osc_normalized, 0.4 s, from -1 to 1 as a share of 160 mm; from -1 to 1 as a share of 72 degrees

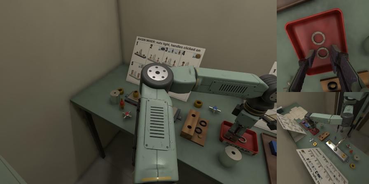R 716 -143 27, 0 0 -100, -97 26 0, 39. Base. Head 31 40. Camera 229 44 523, 66 40 -64, 52 -86 0

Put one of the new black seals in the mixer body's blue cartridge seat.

[0.002, 0.046, 0.222, 0.000, 0.001, 0.014, 0.36, 0.000, 0.000, 0.000, 0.000, 0.000]
